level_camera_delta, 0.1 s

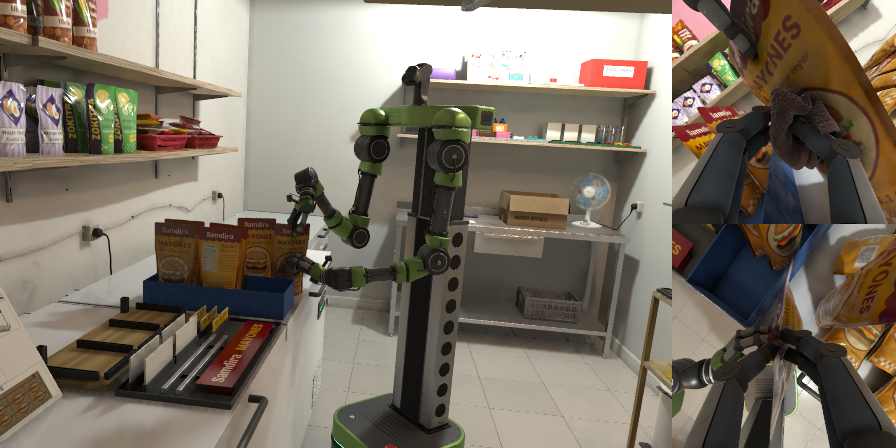R -142 387 2009, -34 91 -24, -58 0 82, 0, tips 0 -9 147, 12 4 148, -12 4 146. L -131 487 1976, -86 -32 41, 9 68 73, 0, tips 0 11 145, 12 -7 147, -12 -6 147. Base. Camera 1477, 1 17 99, 100 -6 0

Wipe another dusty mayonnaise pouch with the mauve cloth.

R500500500500500500500t500520490i500485492m500484493 L515503511501490501499t500479489i500520490m500519491 B500500500
